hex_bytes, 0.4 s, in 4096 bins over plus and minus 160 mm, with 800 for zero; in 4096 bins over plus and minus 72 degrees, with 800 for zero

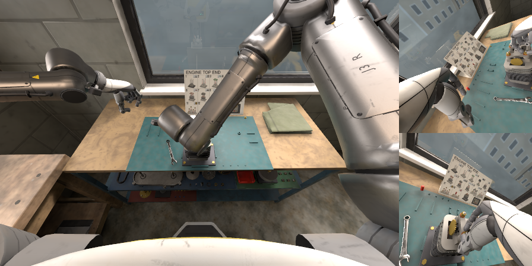R -29 458 361, 1 100 3, 43 -3 90, 1, tips 18 38 122, 19 62 123, 7 47 71, -11 45 63. L -284 373 447, 0 100 0, -58 0 -81, 13, tips 16 -30 123, 18 -72 124, 7 -47 80, -11 -44 71. Base. Head 0 50. Camera 668, 0 77 64, 100 0 0

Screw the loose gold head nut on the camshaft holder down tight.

7FA8077FA80B8273B3F477F67C98037F98288028008008008008008008117FD7F8800800800E03800800800800800800800800800800800800800800800800800
